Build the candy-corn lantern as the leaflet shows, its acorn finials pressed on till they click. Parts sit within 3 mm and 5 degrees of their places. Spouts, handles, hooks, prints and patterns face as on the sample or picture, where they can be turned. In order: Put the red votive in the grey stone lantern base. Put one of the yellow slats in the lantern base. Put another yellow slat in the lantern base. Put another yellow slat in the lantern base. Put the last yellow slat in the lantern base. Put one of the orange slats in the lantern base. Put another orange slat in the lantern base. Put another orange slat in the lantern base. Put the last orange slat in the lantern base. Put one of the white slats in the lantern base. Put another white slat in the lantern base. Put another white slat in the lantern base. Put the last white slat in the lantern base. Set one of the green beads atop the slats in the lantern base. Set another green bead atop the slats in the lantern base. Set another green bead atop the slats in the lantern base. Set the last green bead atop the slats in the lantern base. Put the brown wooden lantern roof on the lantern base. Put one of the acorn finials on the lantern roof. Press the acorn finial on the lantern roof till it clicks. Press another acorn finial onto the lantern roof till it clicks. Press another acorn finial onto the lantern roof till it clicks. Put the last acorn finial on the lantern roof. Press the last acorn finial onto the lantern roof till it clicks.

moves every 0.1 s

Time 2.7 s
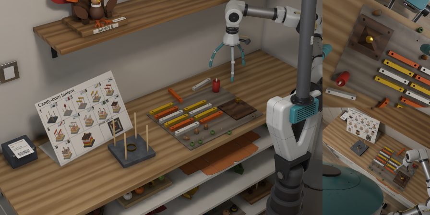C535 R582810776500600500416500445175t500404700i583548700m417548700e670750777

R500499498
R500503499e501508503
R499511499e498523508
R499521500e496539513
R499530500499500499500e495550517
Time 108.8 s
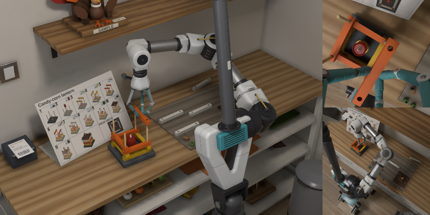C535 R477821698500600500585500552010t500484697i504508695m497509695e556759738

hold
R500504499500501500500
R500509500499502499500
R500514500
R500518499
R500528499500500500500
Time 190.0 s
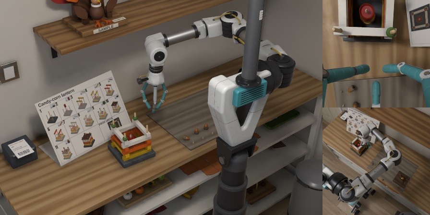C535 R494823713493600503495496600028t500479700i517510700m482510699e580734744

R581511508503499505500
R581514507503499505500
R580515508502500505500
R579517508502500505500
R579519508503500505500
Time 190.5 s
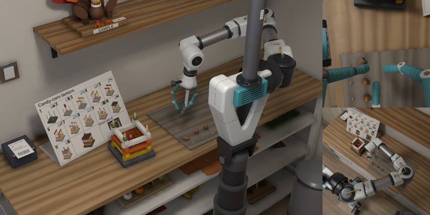C535 R526829718485599507495492600028t500479700i517510700m482510699e615735749

R578522508503500505500e596510485
R577524508503500505500
R576526508503500505500
R575528507503500505500
R574532507503500505500
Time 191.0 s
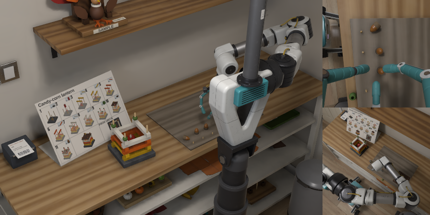C535 R557840722477597511495487599028t500479700i517510700m482510699e654740739

R570535507503500505500
R560539505503500504500
R546540504503500504500
R529537502
R516530500501500502500
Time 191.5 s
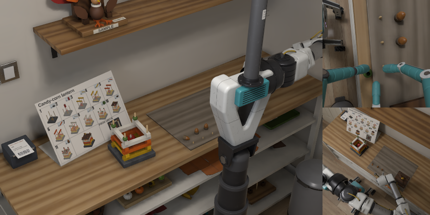C535 R579853725471595514496484599028t500479700i517510700m482510699e679745721

R507519499501500501500
hold
hold
hold
R499499499
hold
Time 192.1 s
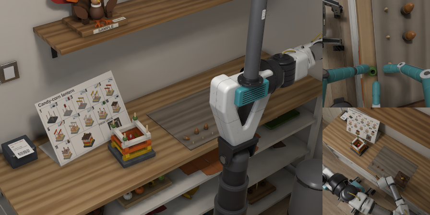C535 R582860725469594515497483598028t500479700i517510700m482510699e680746720

R499493500500497498500i501500500m499500500
R499483500500492494500
R503475503500486490500
R509472505500481487500
R517477509499477485500
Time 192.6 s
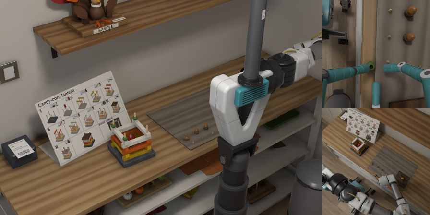C535 R583854726476596512483484597029t500479700i518510700m481510699e680745721

R523488513498476484500
R523503514496475484500e493496508
R517519511495474484500e480498520
R509528507495477487500e472501525
R503529503497482490500e472503524
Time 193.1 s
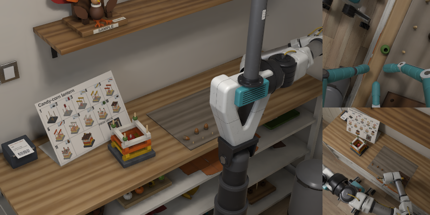C535 R592855731493600503451494587030t500479700i518510700m481510699e674743726

R501522500498489494500
R500512499
hold
R500501498
hold
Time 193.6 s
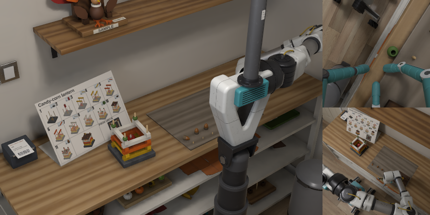C535 R593862731500600500440500580030t500479700i518510700m481510699e669744730

hold
R500507498
R499513499
R496515503
R493511508
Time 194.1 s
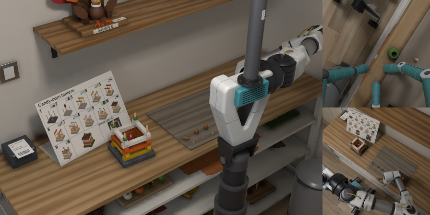C535 R592866732500600500440500580030t500479700i518510700m481510699e667745731

R490506512
R489502514
R487501516i501505501m500505501
R487500516i501507501
R490500512i501508501m500508502
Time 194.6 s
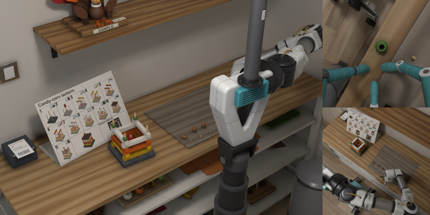C535 R588867737500600500440500580027t500479700i518506699m482506698e663746734

Ri501509501m500508502
Ri501509501m500508502
Rm500508502
hold
Ri500507501m499507501
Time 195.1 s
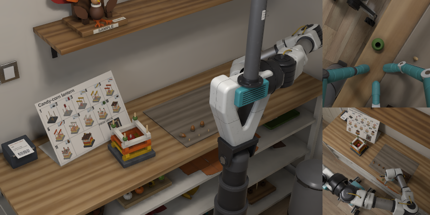C535 R587867738500600500440500580029t500479700i519510699m482510700e662746735

hold
Ri500507502
Rm499507501
Rm499507501
hold
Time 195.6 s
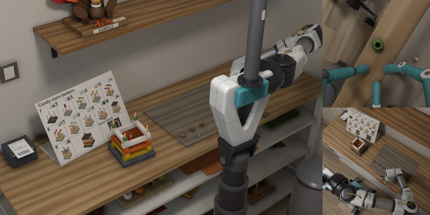C535 R587867738500600500440500580030t500479700i518511700m482511700e662746735

Rm499506501
Ri501506501
hold
hold
Rm498506501
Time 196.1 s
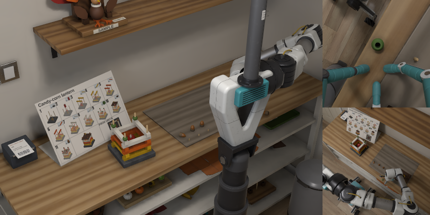C535 R587867738500600500440500580030t500479700i518511700m482511700e662746735

Ri502506501
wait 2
Rm498505501
R498499501
R499488501
R498476500500501500500
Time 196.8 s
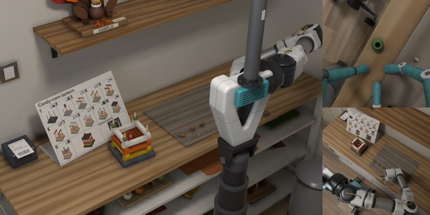C535 R587866738500600500440500580031t500479700i518513700m481513700e662746735

R496466494500502500500i502504500
R494465486500503499500i500497499m500498499
R489480475500503499500i499495499m501496499e498494502
R486498467500504499500i499495499m501496499e488500508
R485509467i499497500m501497500e483503511
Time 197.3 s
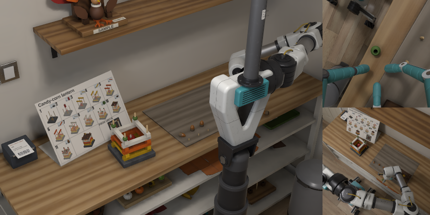C535 R584857732500600500443500582032t500479700i519512700m481512700e662743735

R488512473500502500500
R492508482
hold
hold
hold
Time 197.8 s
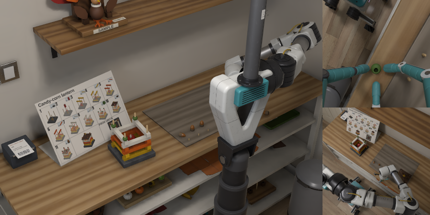C535 R581861725500600500445500583030t500479700i519511700m481511700e657745737

hold
R500506499
R500513499500501500500
R500518499
R500517499
R500512498
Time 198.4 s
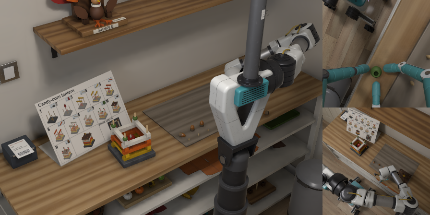C535 R581865726500600500445500584030t500479700i519511700m481511700e656747738

hold
hold
Rt500504500i497498500m503498500
R499499499t500506500i495497500m505497500
Rt500506500
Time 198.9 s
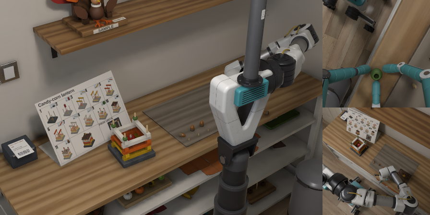C535 R581867725500600500445500584024t500483700i516509700m484509700e655747738

Rt500505500i495497500m505497500
Rt500503499i497498499m504498499
Rt500507497i491495496m509495496
Rt500510496i487493495m513493495
Rm512493495
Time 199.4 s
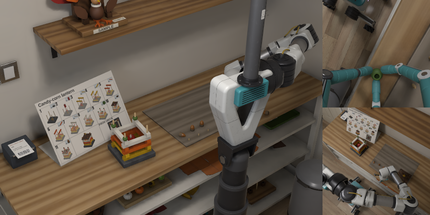C535 R581867725500600500445500584017t500486699i514508699m487508699e655747738

Rt500508497
hold
hold
R498486498
R494473497
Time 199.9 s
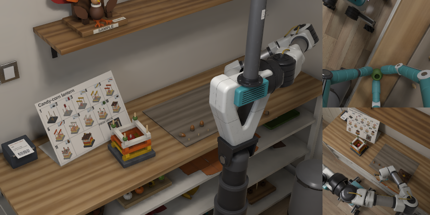C535 R581866725500600500445500584017t500487699i513508699m487508699e655747738

R481459491
R466452485e480482511
R450454478
R438459474
R433464471
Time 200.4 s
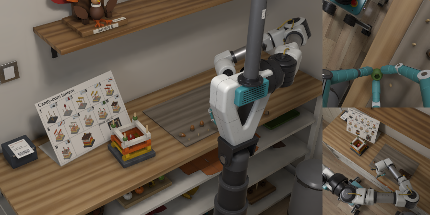C535 R570851721500600500445500584017t500487699i513508699m487508699e644741743

R430466470
R429467469e423488514
R429468469
R429468469
R430469469
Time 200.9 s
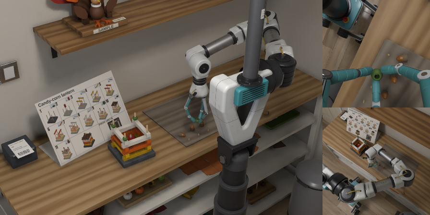C535 R539837708501600500445500584017t500487699i513508699m487508699e611737749

R430468469
R430468469
R430468469e430486483
R430468469
R430469470
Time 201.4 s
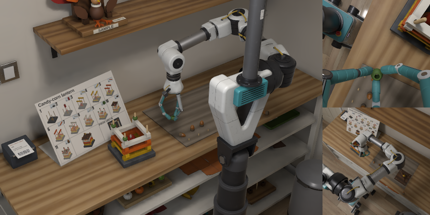C535 R513826698501600500445501584017t500487699i513508699m487508699e581732744

R432471470
R438481473
R447492476
R463506483t500507498i488493495m513494495
R478514489
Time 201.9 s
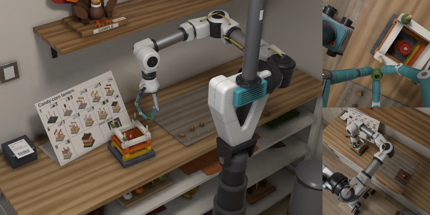C535 R486818686501600500445501584017t500487699i513508699m487508699e560731734

R490513495
hold
hold
hold
hold
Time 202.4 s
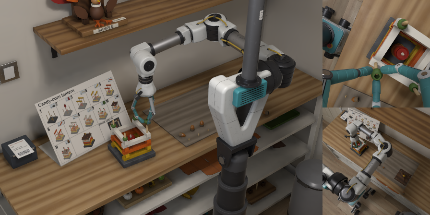C535 R484821686500600500445500584017t500486699i514507699m487508699e557733733

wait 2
R501503498
R501507498i487495495m512493495
R501511498
R501514498
R500519498
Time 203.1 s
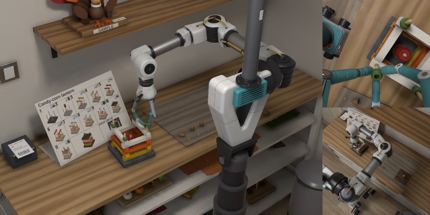C535 R484825685500600500445500584017t500486699i513508699m487507699e557735733

R500524499
R500525499
R500521499t500505499i491495497m510496497
R500513499t500502499i497498499m503499499
Rt500499500i500501500m499500500
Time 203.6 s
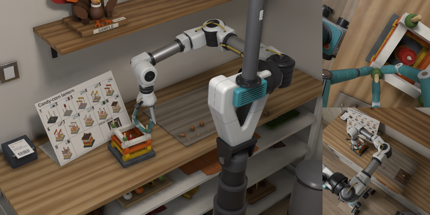C535 R484834685500600500445500584018t500486699i514508699m486508699e557740732

Ri501501500m498501500
Rt500498500i501501500m498501500
Rt500498500i502501500m498501500
Rt500496500i503502500m497501500
Ri502502500m498501500
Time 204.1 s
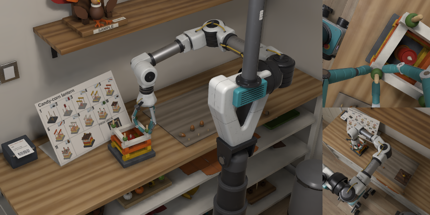C535 R484834685500600500445500584026t500482699i517510699m483509699e557740732

Rt500497500m498501500
Ri501500500m499501500
Ri501500500
Rt500499500
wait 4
R500486498t500498500i502501500m498502500
R500471498
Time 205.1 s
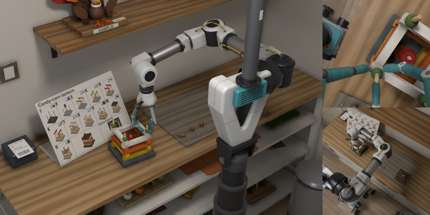C535 R484833685500600500445500584030t500478699i519511699m481510699e557740732

R502454500501501500500
R506445504501502500500e510467504
R518446515501503500500
R532454527500505500500
R546468538500506500500
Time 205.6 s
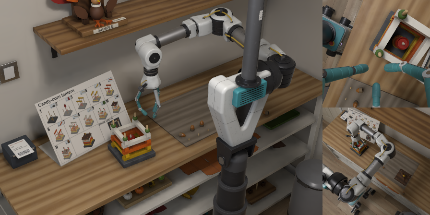C535 R489814690500600501448499585034t500477699i520512699m480512699e564728736

R554479546500506500500
R559488550500506500500
R560493551501507500500e575495522
R561497551501507499500
R561499550501507499500
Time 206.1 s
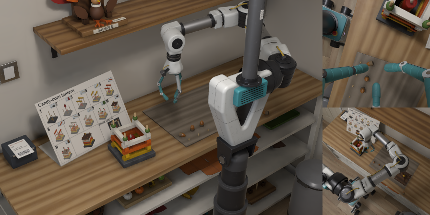C535 R514809712499600501457499590034t500477699i520512699m480512699e593725746

R561502550500507499500
R560505551500507500500
R561508551501507500500e577509498
R561510550501507499500e572507493
R560512550501506499500
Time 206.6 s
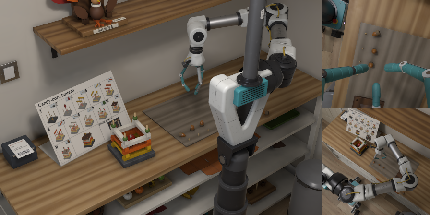C535 R539812734499600501466498594034t500477699i520512699m480512699e624728748

R559515550501506500500
R559517550501507500500
R559519549501507500500
R558522549501507500500e552513480
R558524549500507500500e548511479
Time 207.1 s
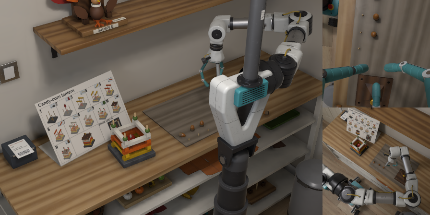C535 R563820755498600502475498597034t500477699i520512699m480512699e649733741

R557526549501507500500
R557528548501507500500
R556532546501506500500
R553535543501506500500
R544539536501506500500
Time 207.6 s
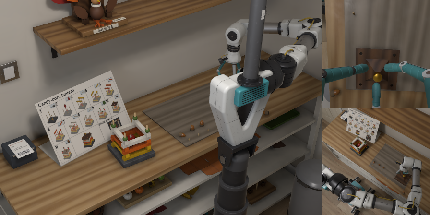C535 R585833774498600502484498599034t500477699i520512699m480512699e663738734

R533541527501505500500
R520538516501504500500
R510531507
R504519502
R501509500501501500500
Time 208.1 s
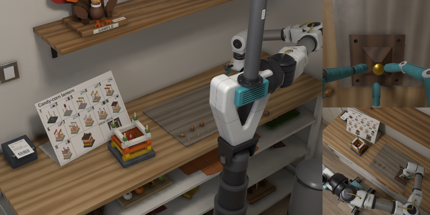C535 R592846780498600502488497599034t500477699i520512699m480512699e665743733

hold
hold
hold
R497503500
R496507502
R496511502
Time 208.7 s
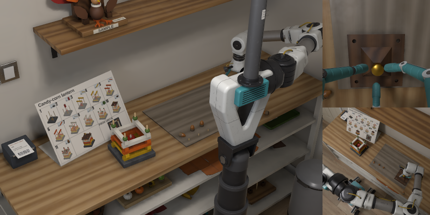C535 R592848781498600503489497599034t500477699i520512699m480512699e664743734

R498511501e494500504
R499512499e495501503
R499510499
R500507499
hold
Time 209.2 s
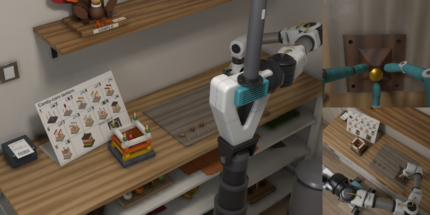C535 R591852781498600503489497599034t500477699i520512699m480512699e662744735

R500501498
Rt500502500i498499500m502499500
Rt500507500i493496500m507496500
Rt500501500i499499500m501499500
Rt500507498i491495497m509495497
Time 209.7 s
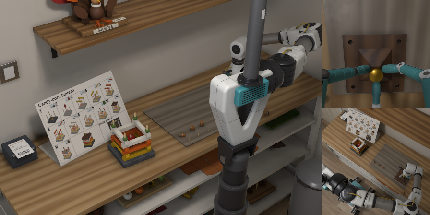C535 R591853781498600503489497599025t500481699i516509699m484510699e662744735

Rt500516495i481489492m519489492
Rt500525492i470483487m530483487
Rt500523492i471483487m529483487
hold
hold
hold
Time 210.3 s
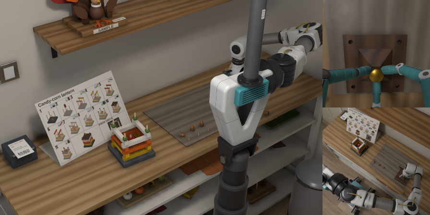C535 R591853781498600503489497599019t500484698i514508698m486509698e662744735

R498485497
R494471493
R482458482
R469454469500501500500
R456459455
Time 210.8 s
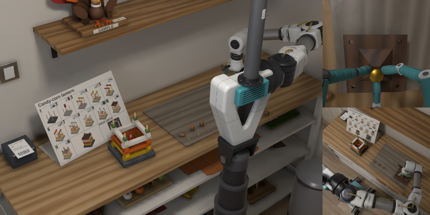C535 R587843777498600503489497599019t500484698i514508698m486509698e663741734

R447465448
R442472443500501499500e471489517
R439475443
R438476442500502500500
R438476443499502500500
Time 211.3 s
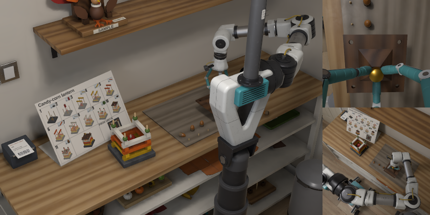C535 R567832758498600504490496599019t500484698i513508698m486509698e650737741

R437476444e447490519
R436476446e440489518
R435477447500501500500e434487514
R433477448e429487511
R433477449500502500500
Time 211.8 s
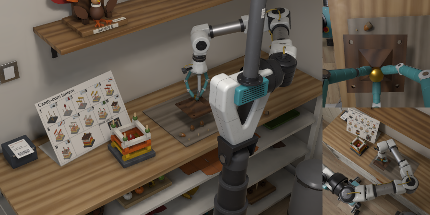C535 R538823734499600503492497600019t500484698i513508698m486509698e624732748

R432476450
R432476451
R431476452500501501500
R430477453500502501500e425489486
R429477454e426489481
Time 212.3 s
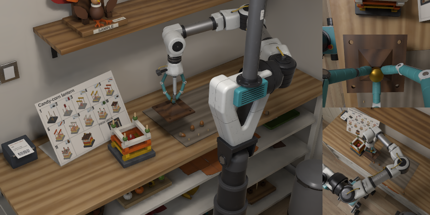C535 R510813715499600503494497600019t500484698i513508698m486509698e592728746

R429477455e428488476
R428477457500501501500
R428477459
R428479460500502500500
R434487463
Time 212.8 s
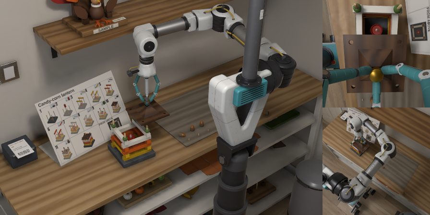C535 R481805698499600503496497600019t500484698i513508698m486509698e561724734

R443497468
R460509477
R476516487
R490514494
R497508497
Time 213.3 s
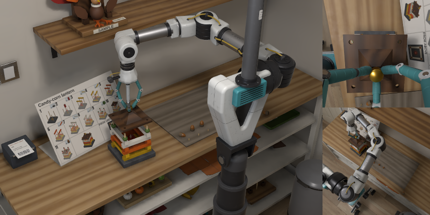C535 R465808690499600503497497600019t500484698i513508698m486509698e547727724

hold
R500500498500500501500
R500499499
hold
R500501499m527482487
